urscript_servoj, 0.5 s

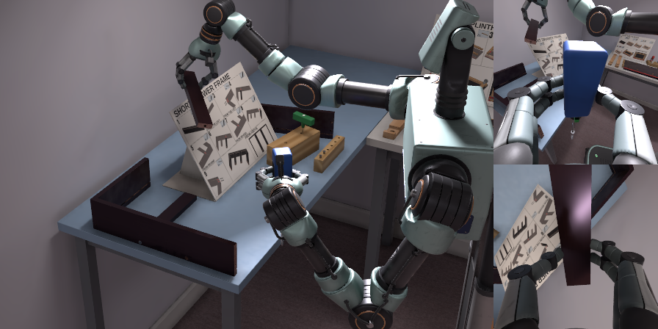R joints 78 18 51 9 -108 -38, 716 -413 352, 35 -3 -94, 85 42 31, 35, tips 0 -25 144, 12 27 146, -12 27 146. L joints 15 -3 132 73 -99 59, 416 4 327, 14 -96 -24, -99 -15 5, 35, tips 0 29 146, 12 -23 144, -12 -23 144. Torso joints 736. Base. Camera 264 1552 1270, 13 -85 -51, -99 -15 0
servoj([1.3546, 0.3162, 0.8833, 0.1541, -1.8878, -0.6546]) # right
rq_move(184) # right
set_thumb([0.000, -0.025, 0.144]) # right
set_index([0.012, 0.027, 0.146]) # right
set_middle([-0.012, 0.027, 0.146]) # right
servoj([0.2697, -0.0608, 2.2999, 1.2749, -1.7326, 1.0338]) # left
rq_move(184) # left
set_thumb([0.000, 0.029, 0.146]) # left
set_index([0.012, -0.023, 0.144]) # left
set_middle([-0.012, -0.023, 0.144]) # left
set_torso([0.736])
set_base([0.000, 0.000, 0.0000])

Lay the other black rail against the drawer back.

servoj([1.3217, 0.1576, 0.8835, 0.0535, -1.9678, -1.2982]) # right
rq_move(214) # right
set_thumb([0.000, 0.012, 0.125]) # right
set_index([0.012, -0.006, 0.132]) # right
set_middle([-0.012, -0.007, 0.132]) # right
servoj([0.4434, -0.0648, 2.1460, 1.0593, -1.6731, 1.2904]) # left
rq_move(214) # left
set_thumb([0.000, -0.011, 0.128]) # left
set_index([0.012, 0.009, 0.128]) # left
set_middle([-0.012, 0.010, 0.127]) # left
